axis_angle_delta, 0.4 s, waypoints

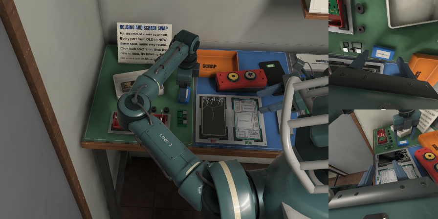R 365 4 148, 20 84 -51, 97 -23 -1, 52. L 549 198 44, 1 0 -100, 95 -32 1, 80. Base. Camera -308 417 1010, 62 -11 -77, -17 -98 0

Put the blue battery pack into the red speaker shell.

right position: 0.0 0.0 0.0
left position: 0.0 -0.1 -2.4; rotation: 0.17 0.99 -0.03 0.5
